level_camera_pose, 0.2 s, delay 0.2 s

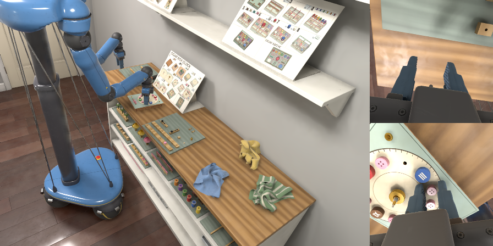R -163 1016 1505, 0 100 0, -6 0 -100, 22. L -409 957 1890, 4 100 6, 55 3 -83, 44. Base. Camera 1862, 6 61 79, 100 -10 0
R459754626500600500494500400022 L398739722504600506555503417044 B500500500

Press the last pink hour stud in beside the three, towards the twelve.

R460752625500600500497500400022
